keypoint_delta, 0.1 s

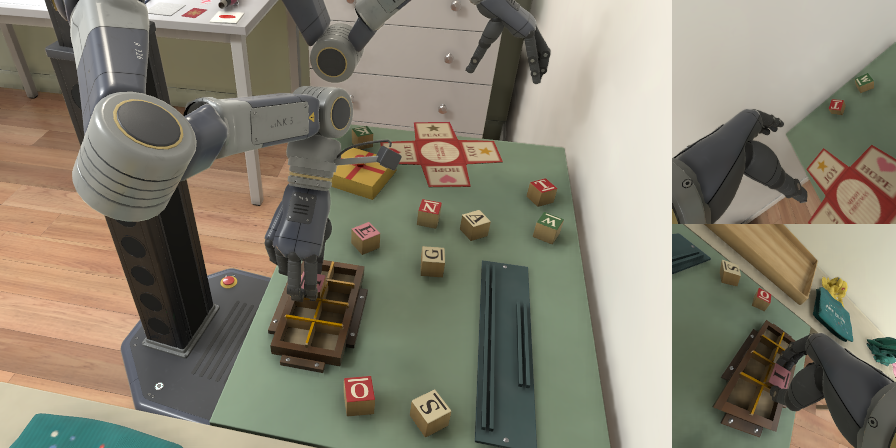R -39 584 566, -1 100 1, -26 1 -97, 31, tips 16 23 124, 24 68 126, 7 69 125, -10 41 59, -21 41 54. L 301 454 963, 0 100 0, -95 0 32, 96, tips 15 12 123, 21 -106 124, 4 -106 125, -13 -107 122, -28 -104 102. Base. Camera 626, 0 65 76, 100 1 0

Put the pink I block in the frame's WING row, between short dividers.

R500501500500501501500501501t500499500i500501500m500501500r500500500l501500500 L500500500500500500500500500 B500500500
